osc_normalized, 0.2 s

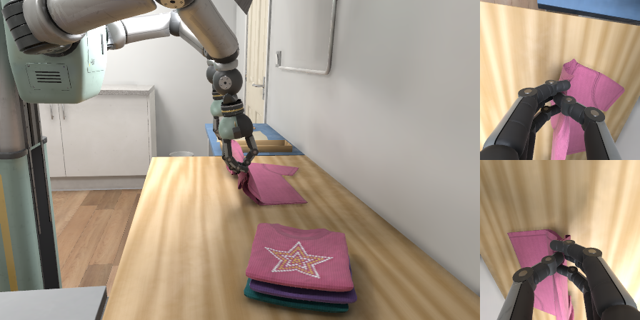R 539 -169 109, 19 0 -98, -98 0 -19, 0, tips 0 -3 142, 23 -5 140, 0 14 147, -23 -1 142. L 536 211 109, 18 0 -98, 98 1 18, 0, tips 0 -2 140, 23 6 140, 0 -15 148, -23 -2 144. Base. Camera 402 -1136 398, 13 96 -27, 99 -13 3

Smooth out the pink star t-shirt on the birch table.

[-0.071, -0.003, -0.059, -0.007, -0.040, 0.001, 0.99, 0.000, 0.000, 0.000, 0.000, 0.000, 0.000, 0.000, 0.000, 0.000, 0.000, 0.000, 0.000, -0.065, 0.000, -0.060, 0.007, -0.037, 0.000, 1.00, 0.000, 0.000, 0.000, 0.000, 0.000, 0.000, 0.000, 0.000, 0.000, 0.000, 0.000, 0.000, 0.000, 0.000, 0.000]
